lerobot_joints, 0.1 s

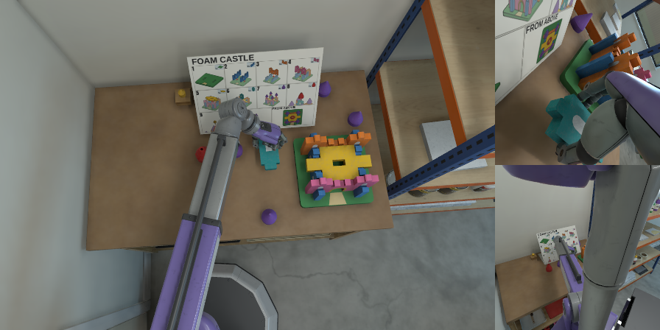R joints 39 82 215 -40 -87 72, 504 -519 888, -27 11 -96, -39 -92 0, 59, tips 15 9 122, 24 83 123, 7 83 123, -8 30 72, -17 31 63. Torso joints 680. Base. Camera 181 -277 2004, 25 -12 -96, -46 -89 0
{"j1.pos": 38.8, "j2.pos": 82.1, "j3.pos": 215.3, "j4.pos": -40.2, "j5.pos": -87.0, "j6.pos": 72.4, "grip.pos": 63, "thumb_x.pos": 15.4, "thumb_y.pos": 8.8, "thumb_z.pos": 122.4, "index_x.pos": 23.7, "index_y.pos": 82.6, "index_z.pos": 123.0, "middle_x.pos": 6.5, "middle_y.pos": 82.5, "middle_z.pos": 122.8, "ring_x.pos": -8.0, "ring_y.pos": 29.6, "ring_z.pos": 71.7, "little_x.pos": -16.8, "little_y.pos": 31.2, "little_z.pos": 63.0, "t1.pos": 679.7, "forward.pos": 0.0, "left.pos": 0.0, "turn_left.pos": 0.0}

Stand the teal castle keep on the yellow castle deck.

{"j1.pos": 39.7, "j2.pos": 86.2, "j3.pos": 199.4, "j4.pos": -39.1, "j5.pos": -87.4, "j6.pos": 70.8, "grip.pos": 47, "thumb_x.pos": 16.3, "thumb_y.pos": 22.5, "thumb_z.pos": 121.2, "index_x.pos": 23.3, "index_y.pos": 76.2, "index_z.pos": 123.0, "middle_x.pos": 6.3, "middle_y.pos": 74.8, "middle_z.pos": 121.8, "ring_x.pos": -8.0, "ring_y.pos": 28.6, "ring_z.pos": 67.7, "little_x.pos": -15.8, "little_y.pos": 31.2, "little_z.pos": 59.0, "t1.pos": 679.7, "forward.pos": 0.0, "left.pos": 0.3, "turn_left.pos": 0.0}
